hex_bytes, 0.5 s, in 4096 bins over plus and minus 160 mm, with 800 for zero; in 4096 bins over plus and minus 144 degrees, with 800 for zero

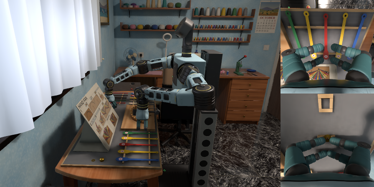R -236 650 1477, 0 100 0, -100 0 3, 8, tips 19 -11 109, 19 13 109, -19 7 109, -19 -7 109. L 15 549 978, 0 100 0, -3 0 -100, 14, tips 19 15 109, 19 -15 109, -19 -15 109, -19 15 109. Base. Camera 662, 0 32 95, 100 -1 0

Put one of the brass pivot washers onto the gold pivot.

85475C6587FC8047D5FFF800800800800800800800800800800800800800800800800800800DF7800800800800800800800800800800800800800800800
